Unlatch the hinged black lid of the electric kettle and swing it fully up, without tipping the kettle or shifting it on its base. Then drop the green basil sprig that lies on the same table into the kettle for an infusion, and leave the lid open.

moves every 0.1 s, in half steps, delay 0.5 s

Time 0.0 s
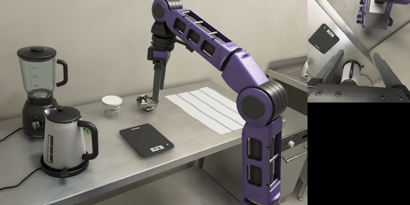C526 R512602466500600500481500402080e570575411

hold
R485506506501500504500
R458514514501502508500
R432524523503502514500
R412530528505502519500
R403534532507504523500
R397534534507504523500
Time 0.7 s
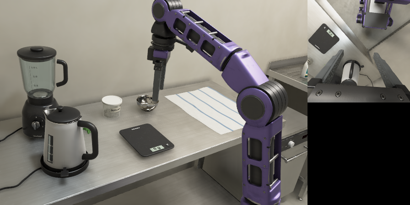C526 R511602467498600500481500402080e570575411

R399534533507502523500
R398534532507502523500
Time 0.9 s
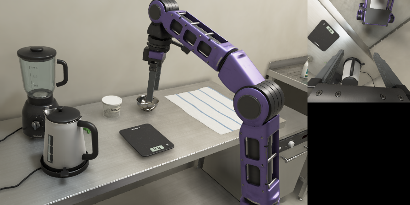C526 R503605469494600501480500402080e567576413

R397532534505504524500
R397532534505504524500
